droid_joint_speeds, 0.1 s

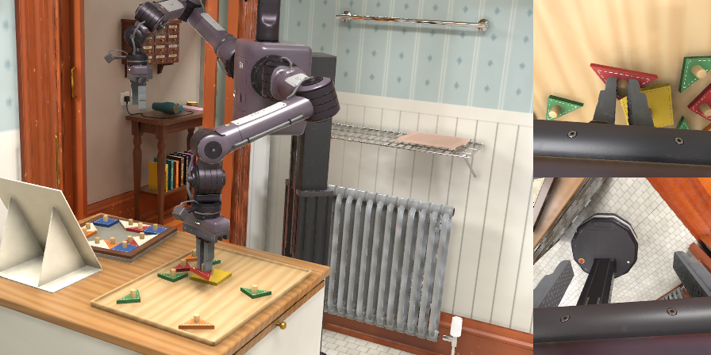R joints -41 142 60 114 -77 38 154, 422 -160 338, -4 3 -100, 10 -99 -4, 110. L joints 89 94 -110 90 -69 0 -62, 337 566 73, 0 0 -100, 52 -85 0, 11. Torso joints 785. Base. Camera 631 2052 682, -27 -93 -25, -96 27 5

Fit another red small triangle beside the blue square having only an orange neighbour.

[0.00, 0.00, 0.00, 0.00, 0.00, 0.00, 0.00, 0.00, -0.03, -0.30, 0.07, 0.22, -0.04, -0.07, 1.12, 1.00, 0.000, 0.000, 0.000, 0.00]
